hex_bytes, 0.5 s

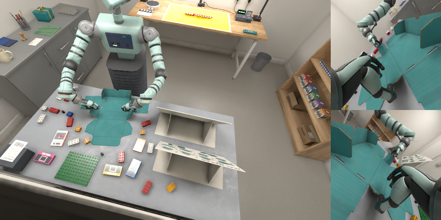R -438 889 600, 16 99 -3, 98 -16 -14, 29, tips 12 10 91, 13 67 92, 5 37 62. L -194 888 593, -16 99 -2, 98 16 8, 28, tips 12 -11 90, 13 -68 91, 5 -37 63. Base. Camera 1741, 6 82 57, 100 -7 0

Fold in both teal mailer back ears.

82FA257D3789803805AE880080080080080080080080080083B5E17D08717F780BAC580280D806800800800800800800800800800
